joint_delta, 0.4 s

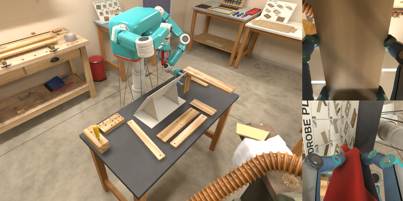R joints 86 50 -68 131 -81 89 153, 303 -129 378, -2 1 -100, -58 81 2, 36, tips 0 -24 122, 24 0 122, 0 25 122, -25 0 122. L joints 54 17 -113 90 -43 -90 80, 447 30 167, 96 -28 0, 19 68 -71, 108, tips 0 60 124, 61 0 124, 0 -61 124, -60 0 124. Torso joints 596. Base. Camera 811 -1256 1033, -36 67 -65, 88 48 1

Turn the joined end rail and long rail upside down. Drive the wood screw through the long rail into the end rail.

R501500501501501500501485t500529482i458504465m498454461r545503459 L491494496479483498511485t500458495i438507484m500562485r562500483 B500500500
